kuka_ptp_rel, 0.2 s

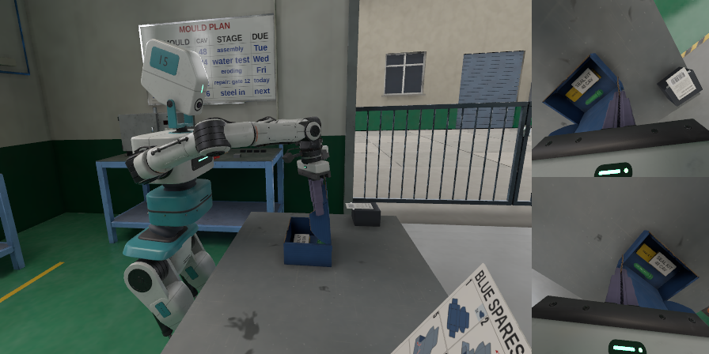R joints 111 23 -109 69 -73 82 12, 592 -155 202, 13 1 -99, -51 86 -6, 2. L joints 104 17 -95 66 -83 89 17, 591 102 201, 14 -1 -99, 52 85 6, 2. Torso joints 318. Base. Camera 610 -1092 544, -19 95 -23, 98 19 -4

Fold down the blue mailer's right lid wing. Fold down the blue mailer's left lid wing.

R: PTP_REL {A1 0.10, A2 -0.85, A3 -0.29, A4 -0.45, A5 0.85, A6 0.22, A7 9.43}
R: GRIP(0.4)
L: PTP_REL {A1 -0.08, A2 -0.54, A3 -0.11, A4 -0.31, A5 0.41, A6 0.15, A7 9.56}
L: GRIP(0.4)
